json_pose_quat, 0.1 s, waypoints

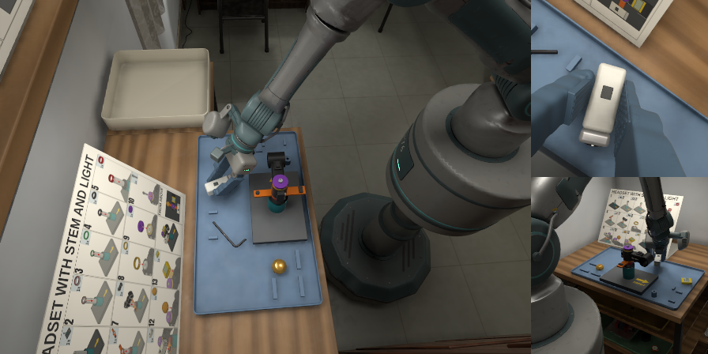R 656 209 54, 43 33 -84, 61 -79 0, 27. Camera 464 571 801, 8 -48 -88, -98 -22 3
{"arm": {"position": [0.656, 0.209, 0.054], "rotation": [0.092, -0.908, -0.307, -0.270], "gripper": 0.027}}

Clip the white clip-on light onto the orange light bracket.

{"arm": {"position": [0.653, 0.209, 0.081], "rotation": [0.094, -0.906, -0.314, -0.268], "gripper": 0.000}}
